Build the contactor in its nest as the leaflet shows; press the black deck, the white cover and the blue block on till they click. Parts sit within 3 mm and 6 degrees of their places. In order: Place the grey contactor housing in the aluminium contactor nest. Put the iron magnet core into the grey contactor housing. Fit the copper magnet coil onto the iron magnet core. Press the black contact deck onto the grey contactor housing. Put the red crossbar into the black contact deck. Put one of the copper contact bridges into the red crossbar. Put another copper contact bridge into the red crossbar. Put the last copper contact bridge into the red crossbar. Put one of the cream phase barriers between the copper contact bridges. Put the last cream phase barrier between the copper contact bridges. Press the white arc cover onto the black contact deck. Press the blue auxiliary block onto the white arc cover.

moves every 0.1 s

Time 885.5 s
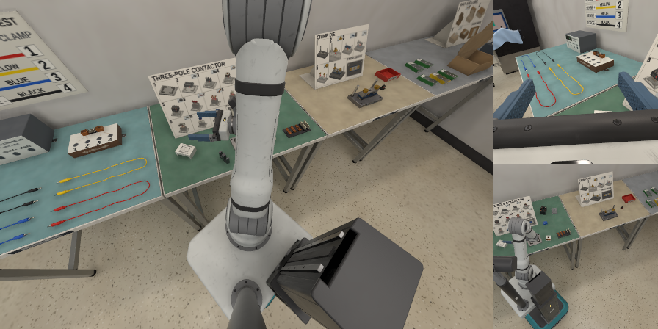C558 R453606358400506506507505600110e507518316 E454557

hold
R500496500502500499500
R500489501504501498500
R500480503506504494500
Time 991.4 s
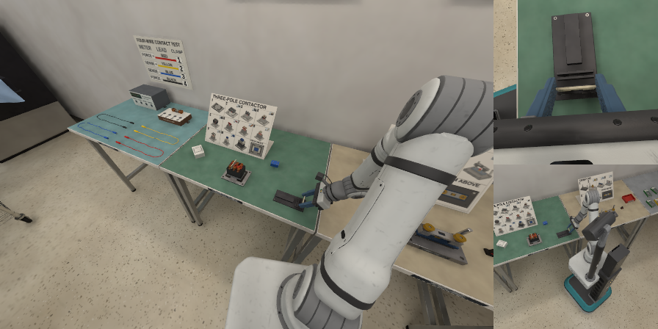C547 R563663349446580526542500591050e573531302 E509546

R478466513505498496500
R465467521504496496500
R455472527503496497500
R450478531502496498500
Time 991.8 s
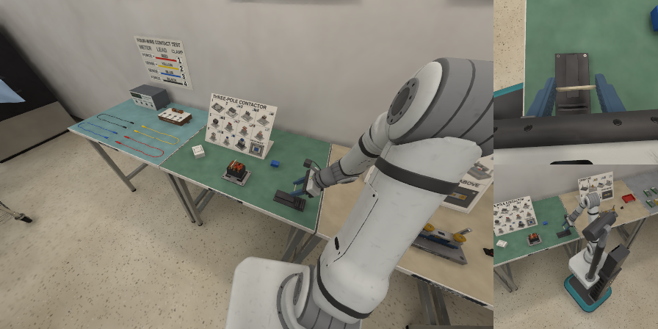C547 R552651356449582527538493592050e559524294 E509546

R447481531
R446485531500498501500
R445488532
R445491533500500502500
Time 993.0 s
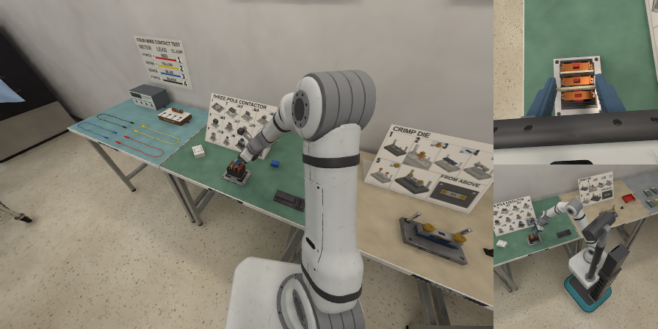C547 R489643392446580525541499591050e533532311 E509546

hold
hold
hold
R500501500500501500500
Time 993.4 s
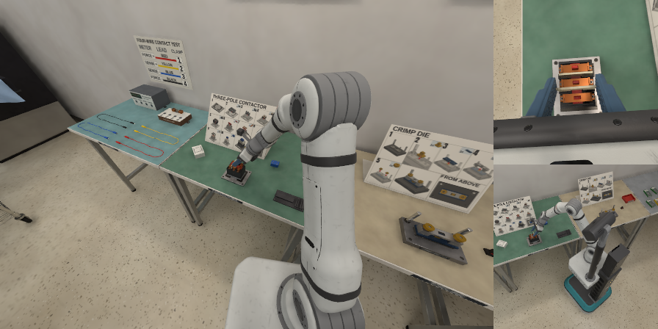C547 R488644393446580525542500591050e533533312 E509546

R500502500
R500504499
R500505499
R500505500
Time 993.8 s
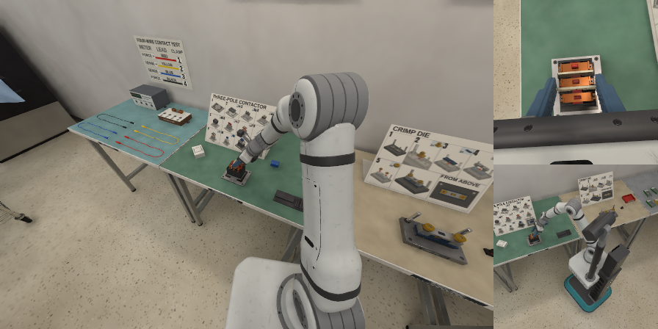C547 R488646392446580526542500591050e533533313 E509546

R500505500
R500506500
R500506500
R500506500
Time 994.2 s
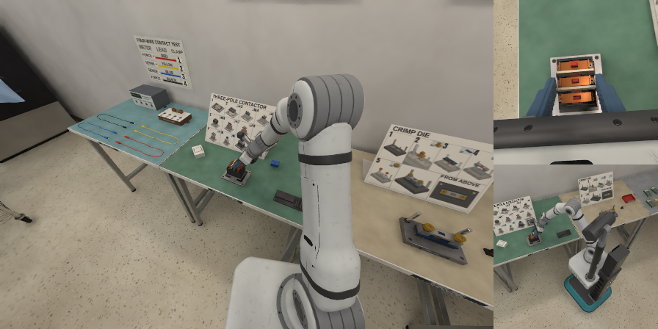C547 R488648393446580526542500591050e532534314 E509546

R500505499
R500506499
R500506500
R500504500
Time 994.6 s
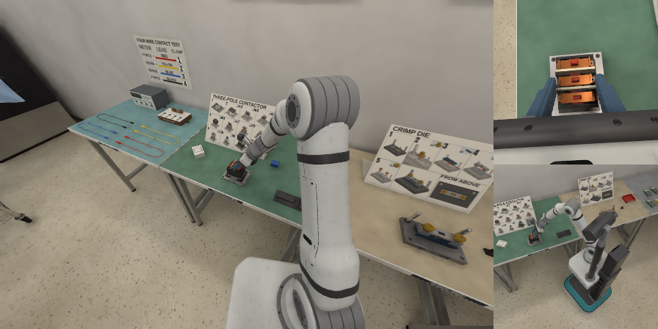C547 R488650393446580526542500591050e532535316 E509546

hold
R500502500500500500514
R500502500500500500513
hold
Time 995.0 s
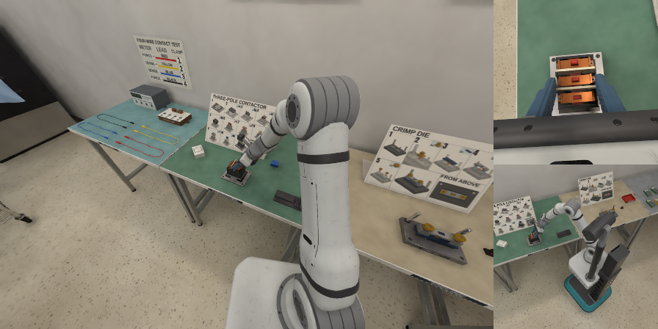C547 R488651392445580525542500591055e532536316 E509546

hold
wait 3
R500500500
hold
hold
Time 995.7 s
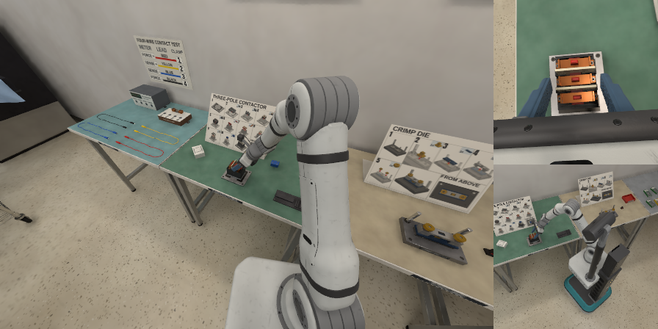C547 R488651392446580526542500591063e532536316 E509546

R500492500
R499485501
R492480506503502502500
R483481512507505504500
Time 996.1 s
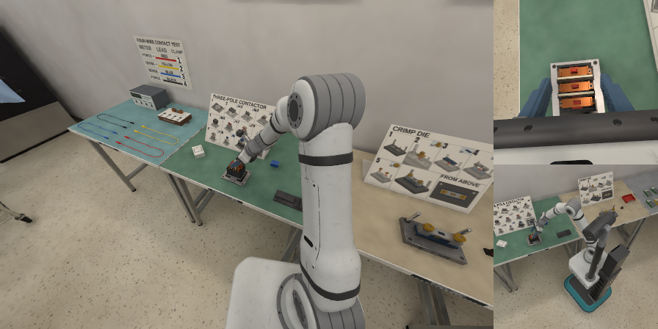C547 R486645394445578529544498590063e532534313 E509546

R472486520510508505500
R465490525511511506511
R461495529510512505500
R460498530509513503500
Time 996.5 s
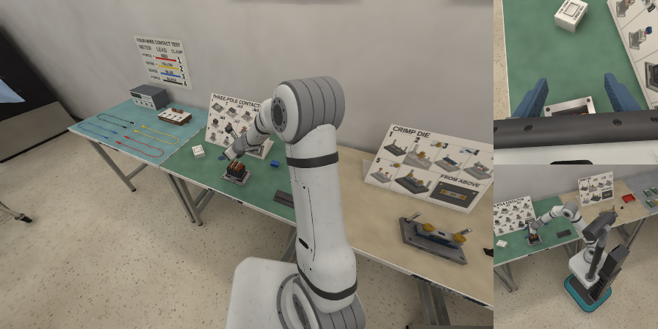C547 R473641404445569546556490582074e525535314 E509546

R456501531506514502500
R452504533503515502500
R449508535500515502500
R450510533498514503500
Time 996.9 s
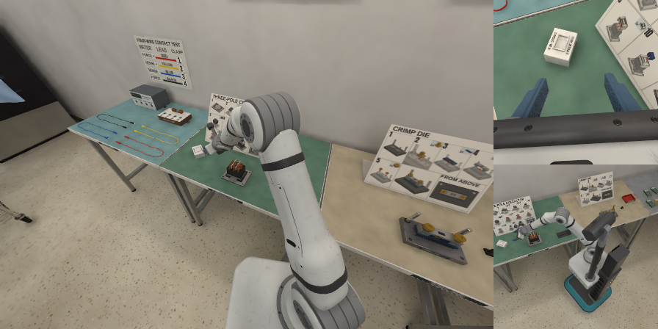C547 R451644419456566561574489566074e512544320 E509546

R463508525498511503500
R477505517499508502500
R485503513499505502500
R485504511499505502500
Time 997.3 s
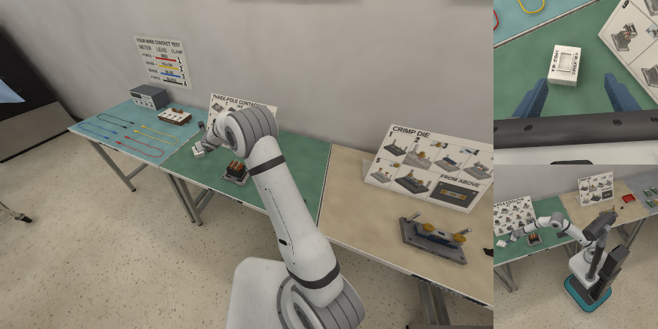C547 R440647426460566564581493558074e503553324 E509546

R485504511499505502500
R485504511500505502500
R483507513500505502500
R474517518499508503500
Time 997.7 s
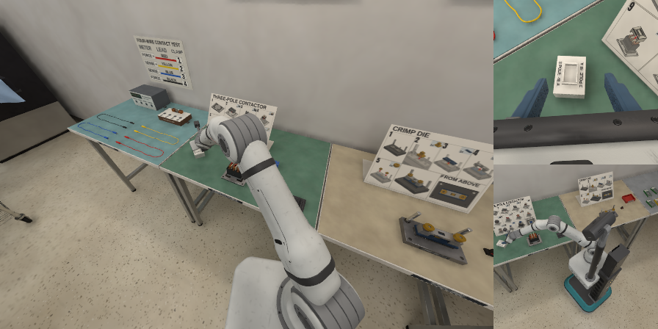C547 R433650431464566566586496551074e498560327 E509546

R470525519498510503500
R479524514498507502500
R491515507499503501500
R499506502
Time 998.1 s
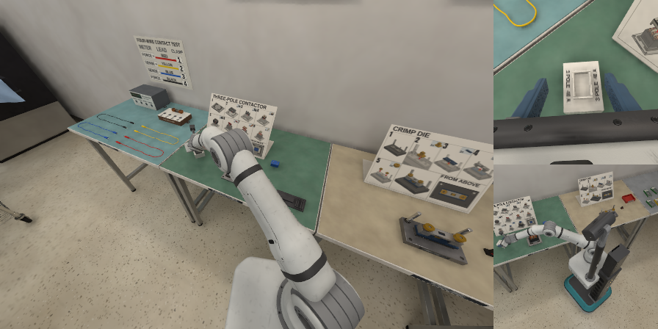C547 R425658436468567567590500544074e491573331 E509546

hold
hold
hold
R501500505
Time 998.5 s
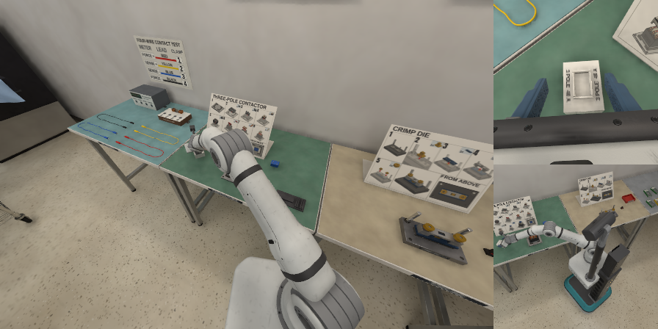C547 R425659436468567567590500544074e491573331 E509546

R502501509500501500500
R502505509
R501508506500501500500
R501513503
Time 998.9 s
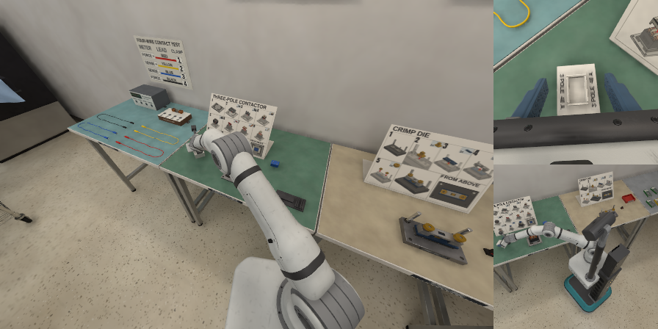C547 R426661440469567567591500542074e491577333 E509546

R500515502
R500516500
R500515500
R500508500
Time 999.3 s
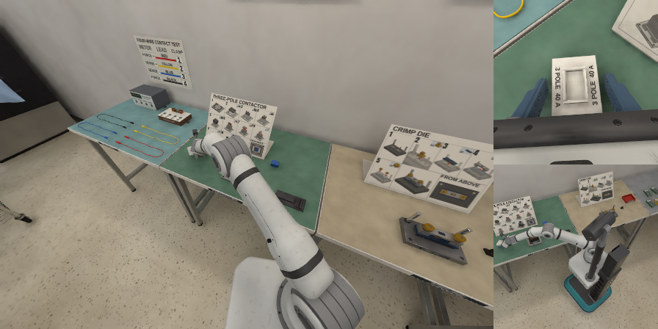C547 R426668440469567567591500542074e490581335 E509546

hold
hold
R500500499500500500474
hold
hold
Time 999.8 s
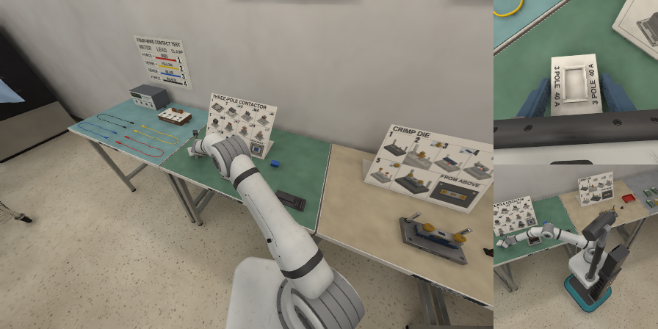C547 R426668440469567567591500542066e490581335 E509546

hold
hold
hold
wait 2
R501491500
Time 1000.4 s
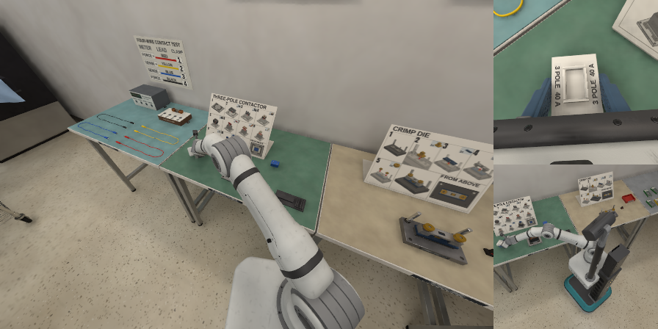C547 R426668440469567567591500542058e490581335 E509546

R503481498501499500500
R513468490502496500500
R522461484502492499500
R526466482502491498500
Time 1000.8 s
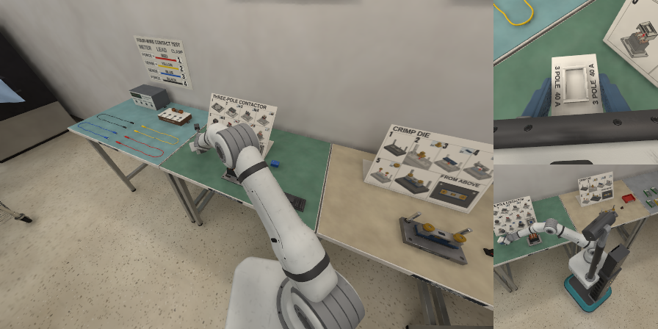C547 R432654436464565567587498549058e495569331 E509546

R525478483501492498500
R522485483501493498500
R523484482502493498500
R532481476503490498500
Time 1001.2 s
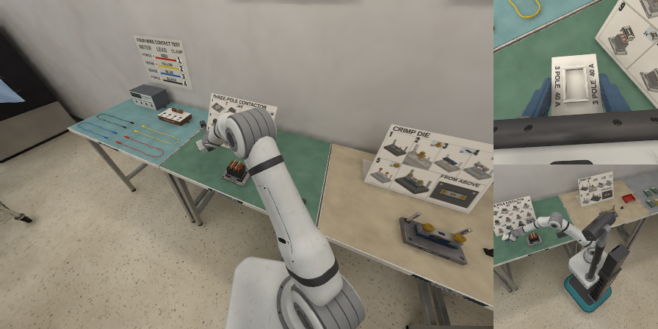C547 R443646428458565564581494559058e503556326 E509546

R543479469504487497500
R550479464504486498500
R551482462503486499500
R550487462501485500500
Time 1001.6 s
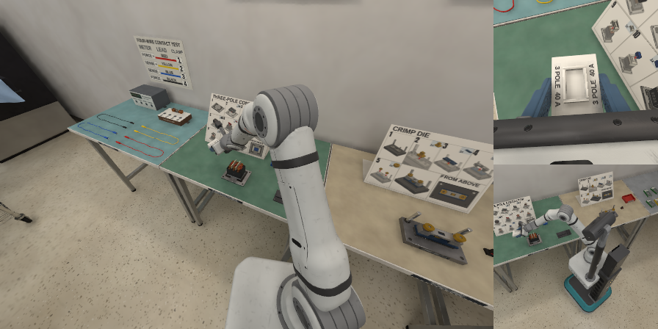C547 R464638413447562558567488573058e518540317 E509546

R550490463499485500500
R551493462497485500500
R551497462496486501500
R547505465494488501500
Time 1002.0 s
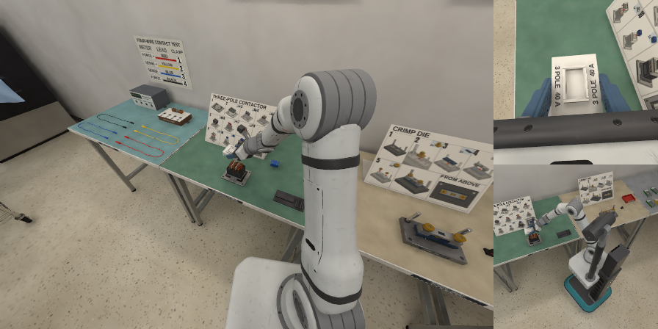C547 R485636397436563544551491586058e532531310 E509546

R540512470492489500500
R527516479492492500500
R514516489494496500500
R505511496
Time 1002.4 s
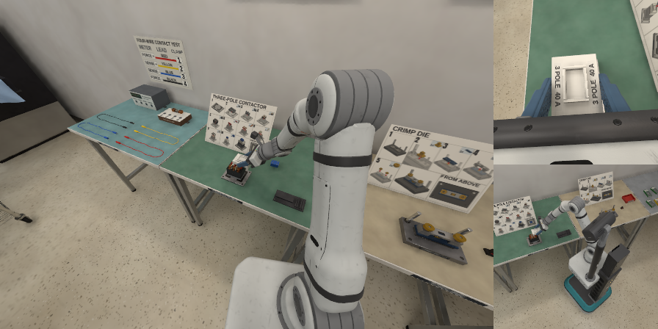C547 R495642389432566532542500591058e539532311 E509546

hold
hold
hold
R491501504
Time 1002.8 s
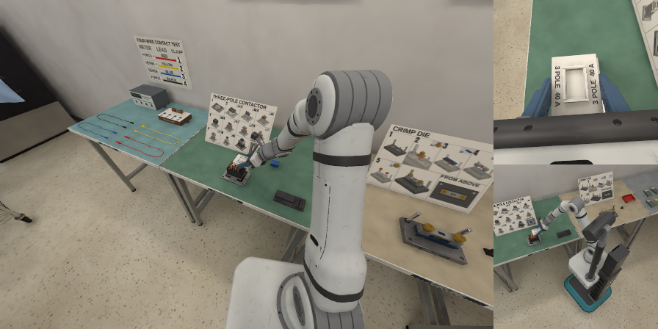C547 R495642390432567532542500591058e539532311 E509546

R483502508
R480503509
R482503508
R488501506
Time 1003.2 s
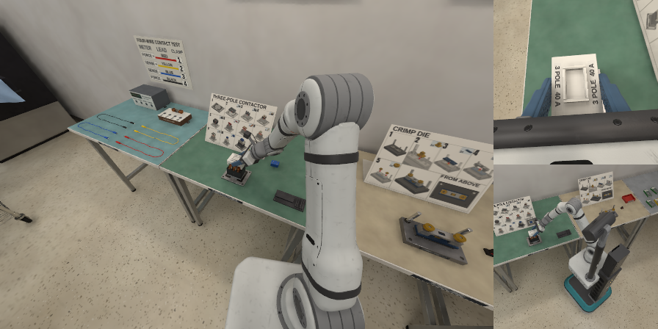C547 R487643393432567532542500591058e536534314 E509546

R493503503
R497507501
R499511500
R500510500
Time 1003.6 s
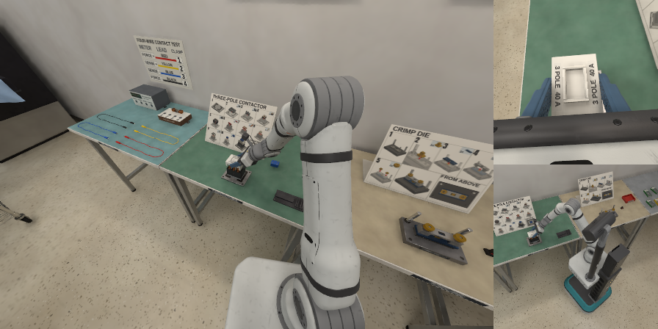C547 R486647394432567532542500591058e534536316 E509546

R500507500
R500505500
R500505500
R500505500
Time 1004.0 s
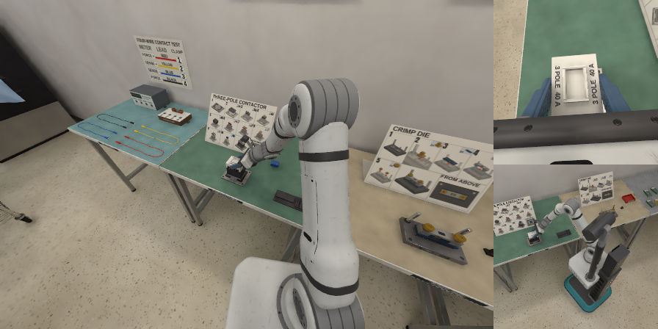C547 R485649394432567532542500591058e534537318 E509546

R500504500
R500504500
R500505500
R500506500
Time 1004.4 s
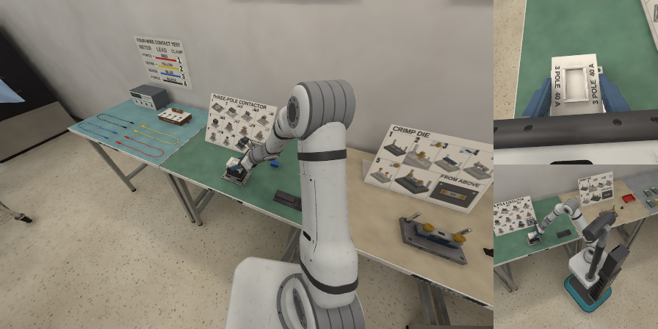C547 R485651394432566532542500591058e534538320 E509546

R500506500
R500505500
R500505500500500500514
R500503500500500500512
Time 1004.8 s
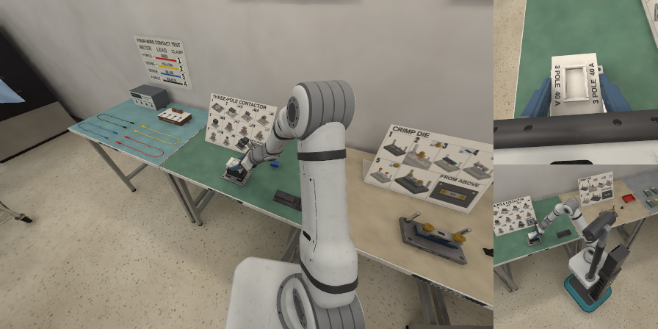C547 R486652394433567532542500591064e534539320 E509546

R500500500
R500496500500500500500
hold
hold
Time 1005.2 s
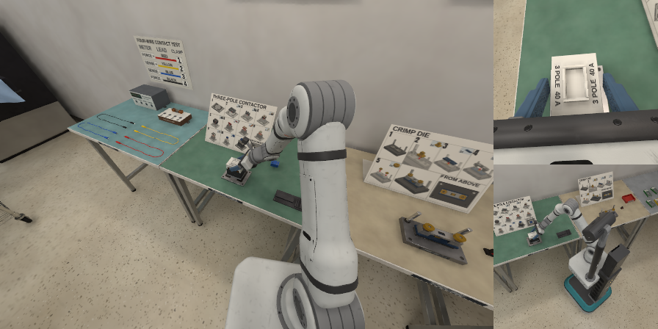C547 R486651394433567532542500591070e534538320 E509546

hold
hold
hold
R500494500
R500487500
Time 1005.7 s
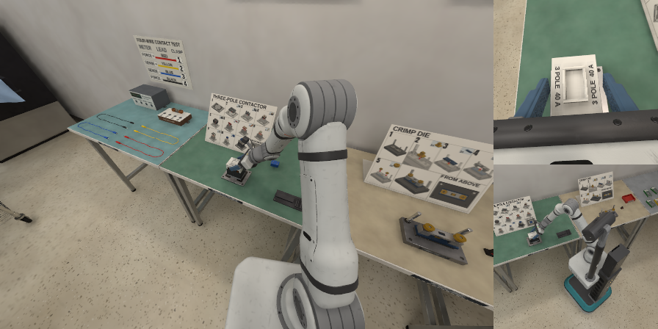C547 R486650394433567532542500591070e534538319 E509546

R502478501501500500500
R506474502502500500500
R519479507502500499500
R533488511502499498478
